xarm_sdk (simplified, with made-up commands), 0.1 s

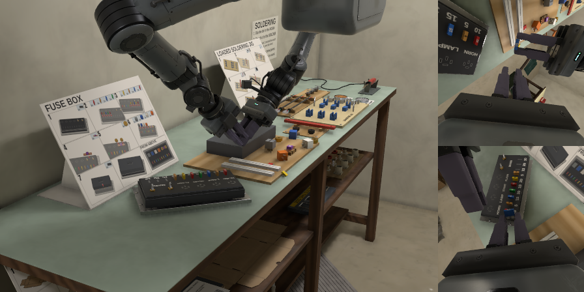R 254 -14 135, 31 64 -71, 90 -44 0, 18. L 223 47 162, -29 -62 -73, -32 -65 69, 14. Base. Camera -436 1377 649, 45 -83 -33, -88 -48 1
right.set_servo_cartesian([253.5, -13.6, 135.3, -179.7, -45.0, 63.9])
right.set_gripper_position(163)
left.set_servo_cartesian([222.5, 47.4, 162.1, 136.7, -0.6, -25.9])
left.set_gripper_position(127)
base.move(0.0, 0.0, 0.0)

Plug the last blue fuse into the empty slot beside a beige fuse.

right.set_servo_cartesian([253.5, -14.0, 135.0, -179.7, -45.0, 63.8])
right.set_gripper_position(130)
left.set_servo_cartesian([229.0, 41.9, 160.1, 136.7, -0.6, -26.0])
base.move(0.0, 0.1, 0.0)
